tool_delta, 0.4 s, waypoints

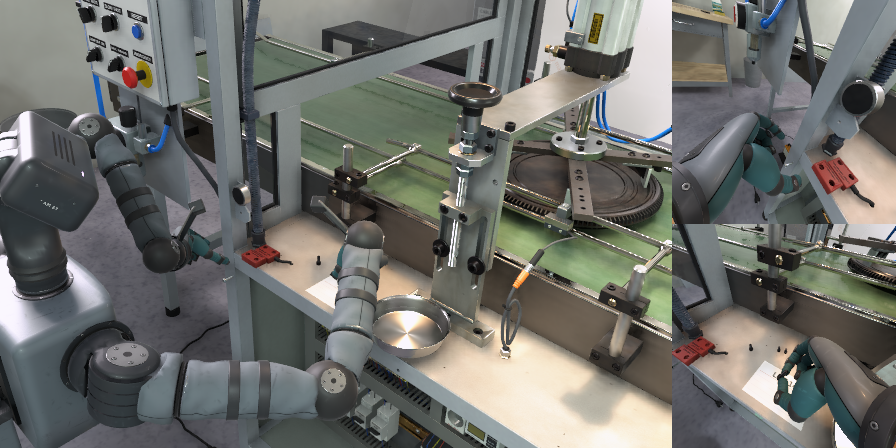R 23 734 1035, -40 88 25, 54 1 84, 0, tips 18 35 106, 19 55 108, 7 44 66, -10 42 58, -22 41 53. L -239 759 1136, 57 65 50, 63 4 -77, 41, tips 15 -8 124, 15 -85 125, 6 -43 74, -10 -40 66, -22 -39 60. Camera 795, 1 52 86, 100 -2 0

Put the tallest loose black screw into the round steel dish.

R426477447500499500500t500503499i501497498m500500502r500500501l501500501 L500500500500500500499t500500500i500500500m500500501r500499499l500500501
